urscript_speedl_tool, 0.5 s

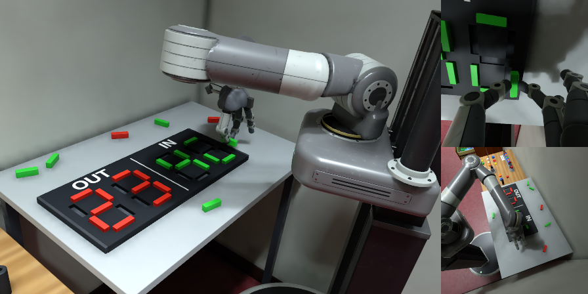R 95 570 1126, 2 100 3, 53 -3 85, 10, tips 0 -18 175, 30 98 175, 0 16 177, -30 98 175. Camera 1439, 5 48 88, 99 -11 0

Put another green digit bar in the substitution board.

speedl(in_tool([0.002, -0.027, 0.016, 0.01, 0.00, 0.14]), a=5)
rq_move(255)
set_thumb([0.000, 0.000, 0.000])
set_index([0.000, -0.006, 0.004])
set_middle([0.000, 0.000, 0.000])
set_ring([0.000, -0.004, -0.001])
